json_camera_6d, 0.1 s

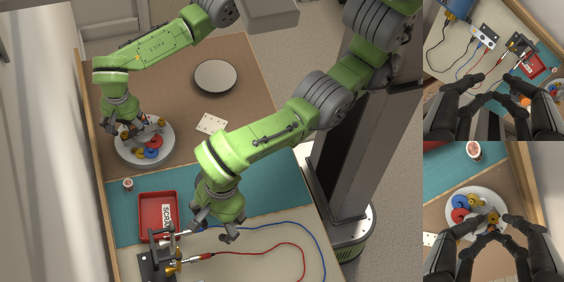R -225 -36 1540, 1 48 88, -99 -14 9, 30, tips 18 -23 146, 18 23 147, -18 6 146, -18 -5 146. L 15 165 1184, -1 55 83, -78 -53 34, 30, tips 19 23 146, 18 -23 146, -18 -5 145, -18 5 145. Base. Camera 1347, 1 -56 -83
{"right": {"position": [-0.225, -0.036, 1.540], "rotation": [-0.164, 0.864, -0.476, -0.986, -0.140, 0.085], "gripper": 0.030, "thumb": [0.018, -0.023, 0.146], "index": [0.018, 0.023, 0.147], "middle": [-0.018, 0.006, 0.146], "ring": [-0.018, -0.005, 0.146]}, "left": {"position": [0.015, 0.165, 1.184], "rotation": [-0.627, 0.648, -0.433, -0.779, -0.527, 0.340], "gripper": 0.030, "thumb": [0.019, 0.023, 0.146], "index": [0.018, -0.023, 0.146], "middle": [-0.018, -0.005, 0.145], "ring": [-0.018, 0.005, 0.145]}, "base": [0.000, 0.000, 0.000]}

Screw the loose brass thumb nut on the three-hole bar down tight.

{"right": {"position": [-0.225, -0.035, 1.540], "rotation": [-0.133, 0.867, -0.480, -0.991, -0.117, 0.063], "gripper": 0.030, "thumb": [0.018, -0.023, 0.146], "index": [0.018, 0.023, 0.146], "middle": [-0.018, -0.013, 0.137], "ring": [-0.018, 0.014, 0.136]}, "left": {"position": [0.015, 0.166, 1.184], "rotation": [-0.627, 0.648, -0.433, -0.779, -0.527, 0.340], "gripper": 0.030, "thumb": [0.019, 0.023, 0.146], "index": [0.018, -0.023, 0.146], "middle": [-0.018, 0.021, 0.130], "ring": [-0.018, -0.021, 0.130]}, "base": [0.000, 0.000, 0.000]}
